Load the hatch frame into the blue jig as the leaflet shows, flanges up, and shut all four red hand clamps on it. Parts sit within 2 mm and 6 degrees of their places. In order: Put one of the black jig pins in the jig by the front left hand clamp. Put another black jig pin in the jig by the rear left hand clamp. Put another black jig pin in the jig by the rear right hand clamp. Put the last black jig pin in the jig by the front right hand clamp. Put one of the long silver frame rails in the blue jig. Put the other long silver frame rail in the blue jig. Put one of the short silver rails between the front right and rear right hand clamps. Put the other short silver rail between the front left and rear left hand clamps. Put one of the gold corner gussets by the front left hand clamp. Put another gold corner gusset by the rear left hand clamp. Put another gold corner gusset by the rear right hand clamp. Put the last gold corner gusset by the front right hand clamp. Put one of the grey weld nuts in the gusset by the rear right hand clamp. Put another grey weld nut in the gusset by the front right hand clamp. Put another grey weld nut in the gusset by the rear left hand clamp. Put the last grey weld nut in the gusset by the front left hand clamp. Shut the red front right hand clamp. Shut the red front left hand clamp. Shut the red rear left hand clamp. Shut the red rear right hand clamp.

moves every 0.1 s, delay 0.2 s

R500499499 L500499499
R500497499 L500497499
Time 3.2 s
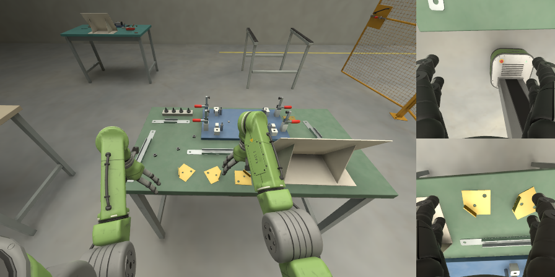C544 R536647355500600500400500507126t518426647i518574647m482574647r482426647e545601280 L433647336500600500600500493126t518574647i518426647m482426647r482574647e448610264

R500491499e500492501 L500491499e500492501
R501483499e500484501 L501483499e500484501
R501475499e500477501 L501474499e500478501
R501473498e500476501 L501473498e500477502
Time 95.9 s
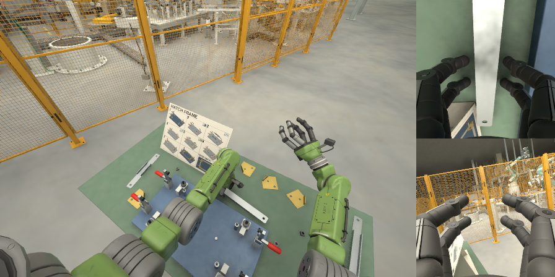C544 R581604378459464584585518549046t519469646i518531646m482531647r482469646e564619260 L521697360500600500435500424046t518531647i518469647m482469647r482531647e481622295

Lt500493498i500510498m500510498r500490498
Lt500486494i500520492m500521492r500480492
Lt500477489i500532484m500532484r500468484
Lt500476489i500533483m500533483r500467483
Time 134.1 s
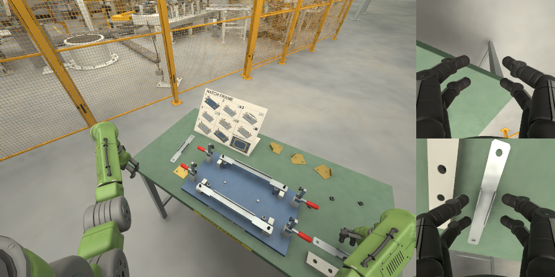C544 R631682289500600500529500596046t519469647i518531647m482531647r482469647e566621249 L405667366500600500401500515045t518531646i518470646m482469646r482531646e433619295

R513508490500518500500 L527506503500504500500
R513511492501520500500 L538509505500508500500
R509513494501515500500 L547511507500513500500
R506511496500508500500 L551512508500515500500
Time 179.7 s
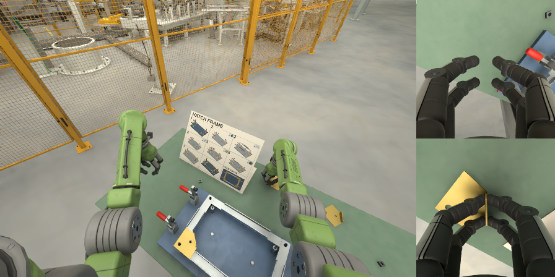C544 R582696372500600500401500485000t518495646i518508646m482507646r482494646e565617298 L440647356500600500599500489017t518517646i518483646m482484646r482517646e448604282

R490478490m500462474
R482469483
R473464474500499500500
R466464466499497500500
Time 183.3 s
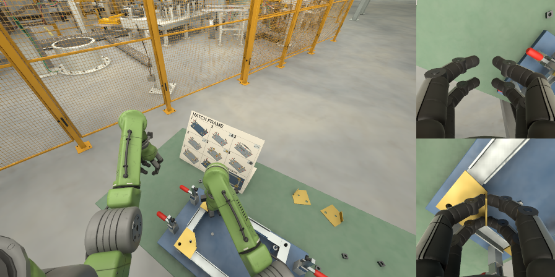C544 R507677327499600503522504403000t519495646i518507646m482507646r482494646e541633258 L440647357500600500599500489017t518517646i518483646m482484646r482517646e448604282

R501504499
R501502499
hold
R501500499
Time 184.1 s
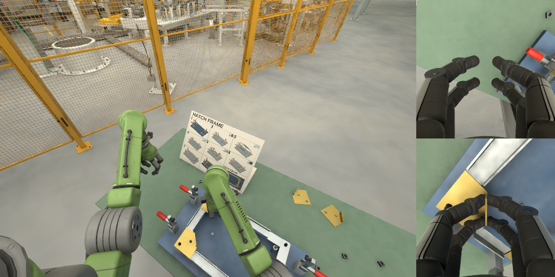C544 R507679327499600504522504403000t519495646i518507646m482507646r482494646e541634257 L440647357500600500599500489017t518517646i518483646m482484646r482517646e448604283

Rt500499500i500501500m500501500r500499500
Rt500499500
Rt500499500i500501500m500501500r500499500
Rt500498500i500502500m500501500r500499500
Rt500494500i500505500m500505500r500495500
R501499499t500491500i500509500m500509500r500491500
R501492499i500506500m500507500
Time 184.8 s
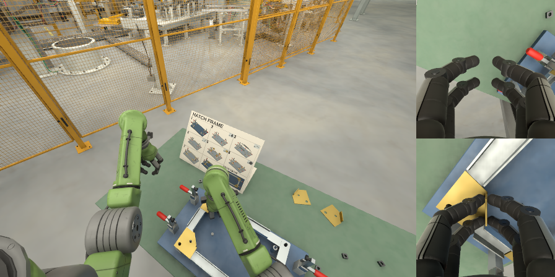C544 R507679327499600504522504402002t519492647i518510646m482510646r482492646e541635257 L440647357500600500599500489017t518517646i518483646m482484646r482517646e448604283

R503484500500501500500i500503500m500504500r500495500
R513477503500507500500m500501500
R526475506499514500500
R541476510499522500500
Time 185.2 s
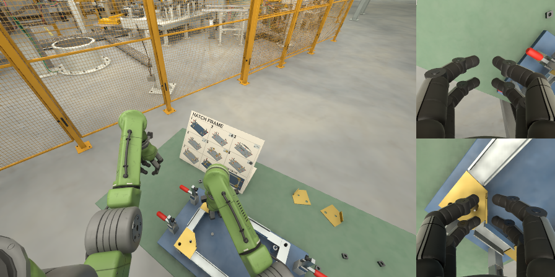C544 R507676327499600504521504402018t519483647i518517646m482517646r482484646e541633258 L440647357500600500599500489017t518517646i518483646m482484646r482517646e448604282

R551480513499529500500
R556487515499535500500
R556493515499537500500
R555499515499539499500
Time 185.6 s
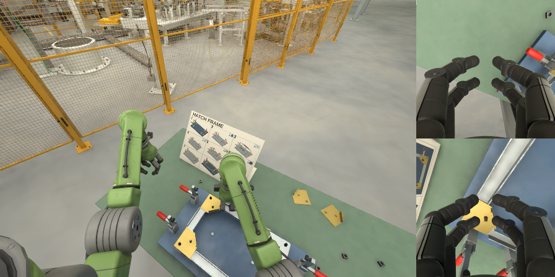C544 R522667331500600503493503400018t519483647i518517646m482517646r482483646e544628259 L440647357500600500599500489017t518517646i518483646m482484646r482517646e448604283

R553503515500541499500
R552505514500542499500
R551507513500542500500
R551507513500542500500
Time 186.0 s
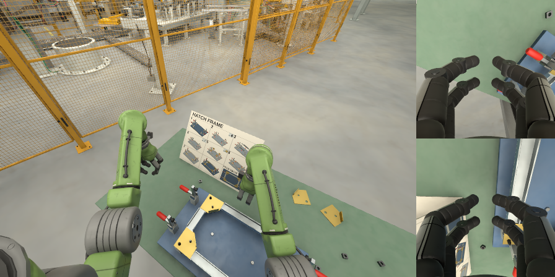C544 R544666337500600501442501419018t519483647i518517646m482517646r482483646e549625262 L440647357500600500599500489017t518517646i518483646m482484646r482517646e448604282

R551506513500543499500
R552505513500543499500
R552506513501542499500
R552508514501542499500
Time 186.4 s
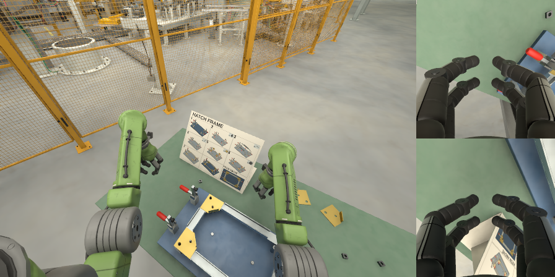C544 R565669343500600500406500466018t519483647i518517646m482517646r482483646e555623268 L440647356500600500599500489017t518517646i518483646m482484646r482517646e448604282

R552509514501541500500
R553511515501539500500
R553514514501537499500
R548517514501532499500
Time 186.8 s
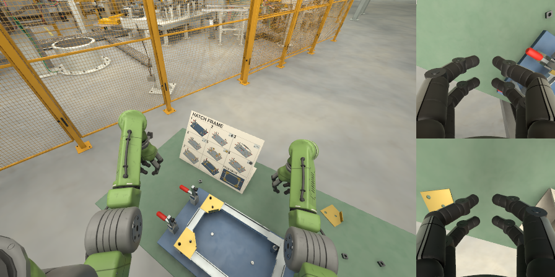C544 R584672348500600499402500518018t519483647i518517646m482517646r482483646e563620276 L440647356500600500599500489017t518517646i518483646m482484646r482517646e448604282

R542520512501527499500
R532521509501520499500
R521521506501514499500
R511517503501509499500
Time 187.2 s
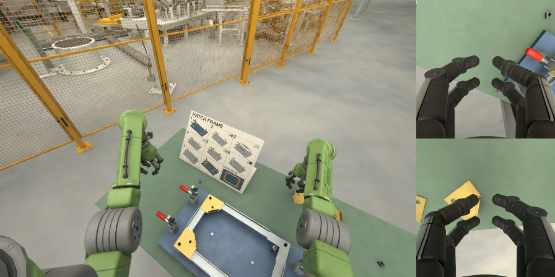C544 R606680354499600499425500566018t519483647i518517646m482517646r482483646e573616285 L440647356500600500599500489017t518517646i518483646m482484646r482517646e447604282

R504512501501506499500
R500506500
hold
hold
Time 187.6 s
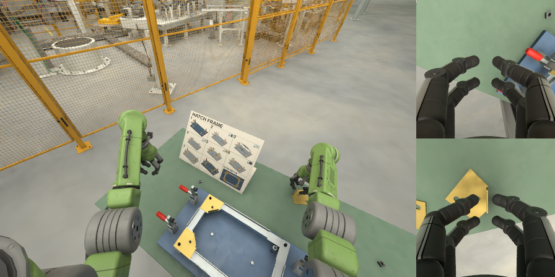C544 R612686356499600499435500576018t519483647i518517646m482517646r482483646e577615288 L440647356500600500599500489017t518517646i518483646m482484646r482517646e447604282

hold
hold
hold
R499506500
R498513501
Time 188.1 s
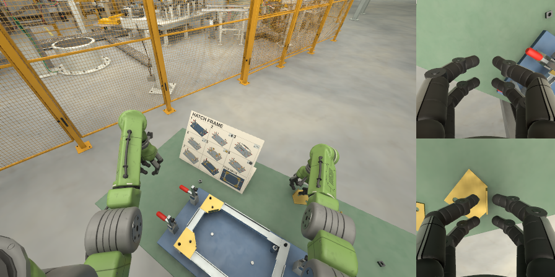C544 R612688356500600500436500577018t519483647i518517646m482517646r482483646e577616288 L440647356500600500599500489017t518517646i518483646m482484646r482517646e448604282

R498516500
R499514500
R500511499
R500507499
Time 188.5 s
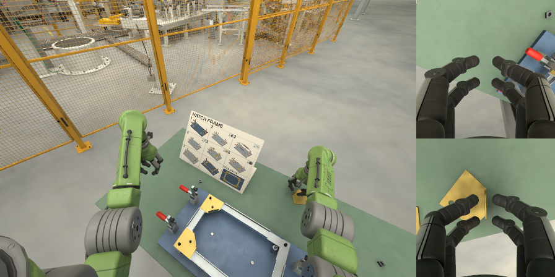C544 R612692357500600500436500577018t519483647i518517646m482517646r482483646e577616289 L440647356500600500599500489017t518517646i518483646m482484646r482517646e448604282

hold
hold
R499499499
hold
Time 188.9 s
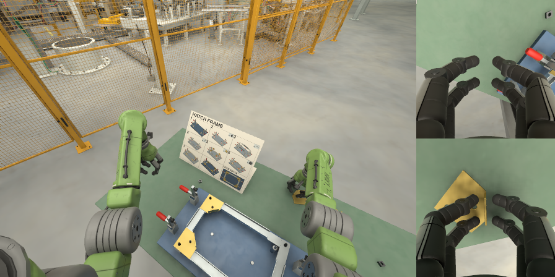C544 R612696357500600500436500577018t519483647i518517646m482517646r482483646e577617290 L440647356500600500599500489017t518517646i518483646m482484646r482517646e447604282

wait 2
Rt500505500i500496500m500495500r500504500
hold
Rt500505500i500496500m500495500r500504500
Rt500505500i500496500m500495500r500504500
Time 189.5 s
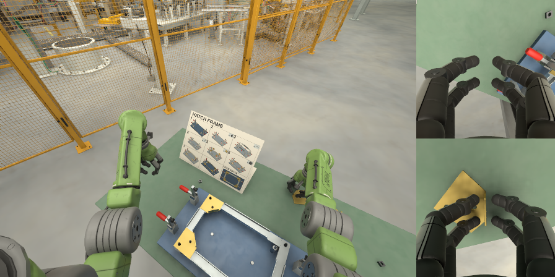C544 R612696357500600500436500577014t519486647i518516646m482515647r482485646e577617290 L440647356500600500599500489017t518517646i518483646m482484646r482517646e448604282

Rt500505500i500496500m500495500r500504500
Rt500505500i500496500m500495500r500504500
Rt500501500i500495500m500495500r500504500
Rt500499500m500499500r500504500
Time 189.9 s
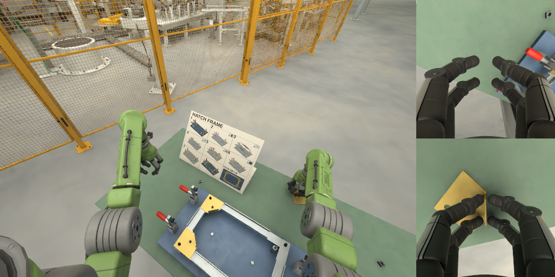C544 R612696357500600500436500577003t519492647i518511646m482509647r482489646e577617290 L440647356500600500599500489017t518517646i518483646m482484646r482517646e448604282

Ri500501500r500505500
Rt500512495i500486493m500485492r500514493
Rt500522488i500472483m500470482r500528483
Rt500528482i500462473m500460471r500537472
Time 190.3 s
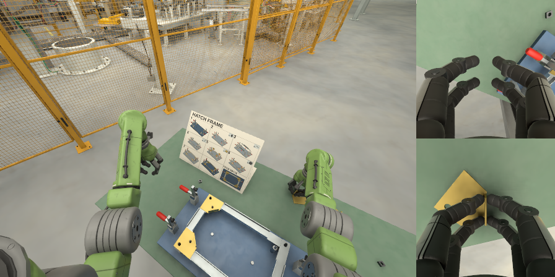C544 R612696357500600500436500577002t519491647i518509647m482508647r482491647e577617290 L440647356500600500599500489017t518517646i518483646m482484646r482517646e448604282

R498495499m500461472r500536474
R495489498t500526483m500462473
R487481496501498500500
R476474494500493499500
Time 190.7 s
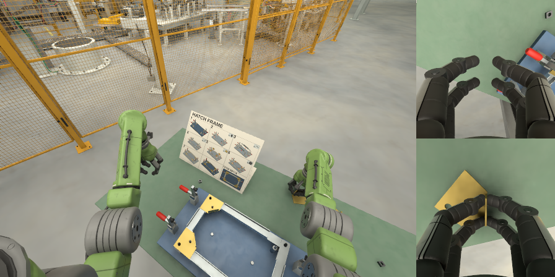C544 R612695357500600500436500577000t519495646i518507645m482506646r482494646e577617289 L440647356500600500599500489017t518517646i518483646m482484646r482517646e447604282

R462474490500487500500
R451479487500482500500
R444487484499478500500
R441492484499476500500
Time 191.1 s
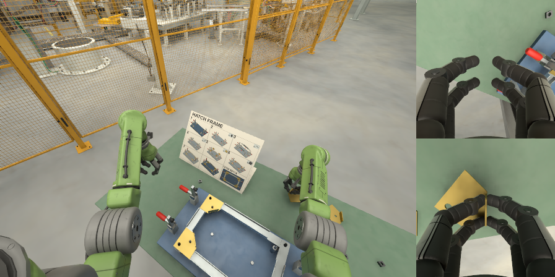C544 R603687355500600501429500571000t519495646i518507645m482506646r482494646e571619284 L440647356500600499599500489017t518517646i518483646m482484646r482517646e447604282

R441496484499475501500e476511479
R442498484499476501500e478510480
R446499484499479500500e481508482
R452499485499483500500
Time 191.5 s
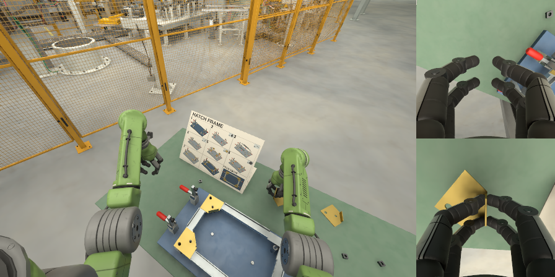C544 R577683348500600501409500541000t519495646i518507645m482506646r482494646e560623273 L440646356500600499599500489017t518517646i518483646m482484646r482517646e448604282

R459500487499488501500
R466500489500493501500
R475500491500497501500
R483500494
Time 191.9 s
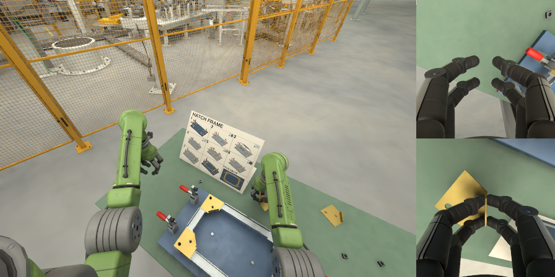C544 R559683343501600501402500520000t519495646i518507645m482506646r482494646e553626266 L440647356500600500599500489017t518517646i518483646m482484646r482517646e448604282

R491499497
R496500497
R499499498
hold
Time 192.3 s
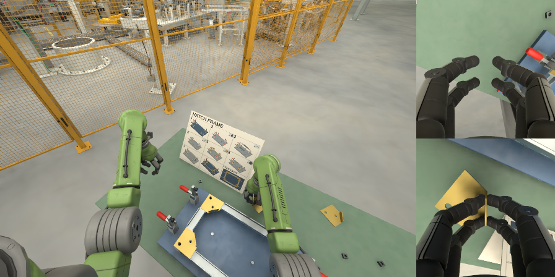C544 R552683341500600501402500519000t519495646i518507645m482506646r482494646e551626263 L440647356500600500599500489017t518517646i518483646m482484646r482517646e448604282

hold
B499497495
B494487482
B488473463
R505499497500499500500 B482461447
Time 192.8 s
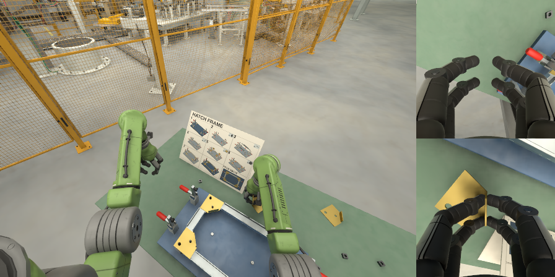C544 R552683341500600501402500519000t519495646i518507645m482506646r482494646e551626263 L440647356500600500599500489017t518517646i518483646m482484646r482517646e448604282

B479455438
B479454438
B482460445
R495498500 B487471460
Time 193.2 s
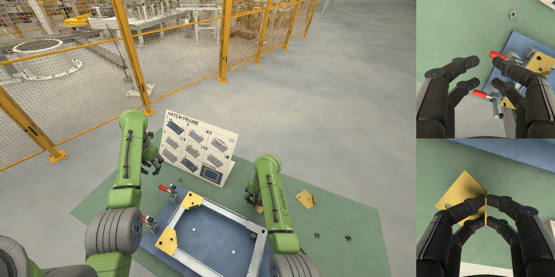C544 R554683340501600500402501518000t519495646i518507645m482506646r482494646e558626259 L442647355501600499599499489017t518517646i518483646m482484646r482517646e455604280

B493486480
hold
hold
hold
